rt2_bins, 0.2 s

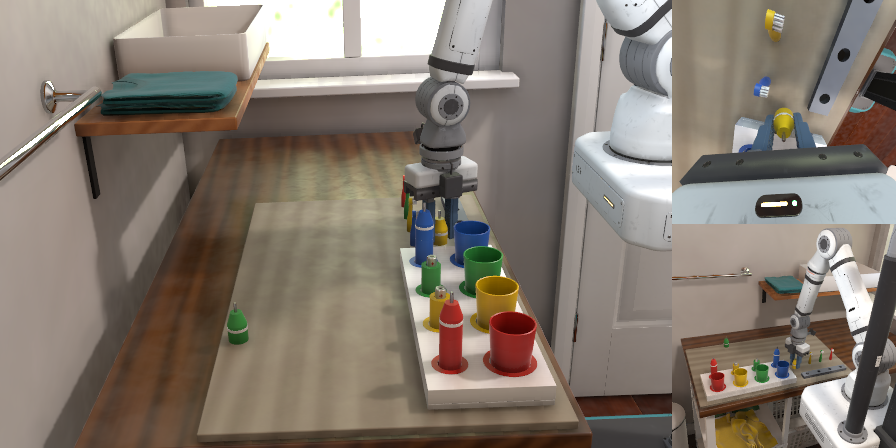R 438 82 53, 0 0 -100, -94 -34 0, 27. Base. Camera 606 1225 570, 0 -92 -40, -100 1 -4

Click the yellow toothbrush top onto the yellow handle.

0 129 134 163 128 128 128 255 128 128 128
